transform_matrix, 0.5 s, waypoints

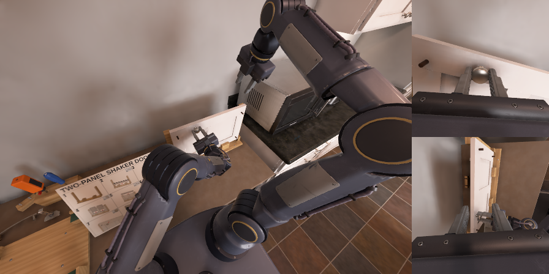R 398 -394 1338, 36 -5 -93, -93 -13 -35, 42. L 487 -233 1091, 100 0 0, -1 -98 19, 30. Base. Head -29 49. Camera 40 -40 1597, 58 -31 -75, -48 -88 0
right matrix: 0.104 -0.928 0.357 0.398 -0.991 -0.128 -0.046 -0.394 0.089 -0.349 -0.933 1.338; gripper: 0.042
left matrix: -0.003 -0.005 1.000 0.487 0.194 -0.981 -0.005 -0.233 0.981 0.194 0.004 1.091; gripper: 0.030
base: 0.000 0.000 0.000
head: -0.500 0.850

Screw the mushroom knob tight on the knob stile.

right matrix: 0.111 -0.927 0.357 0.398 -0.990 -0.136 -0.045 -0.394 0.090 -0.349 -0.933 1.338
left matrix: -0.011 0.002 1.000 0.487 -0.800 -0.600 -0.008 -0.233 0.600 -0.800 0.009 1.091; gripper: 0.000
head: -0.500 0.849
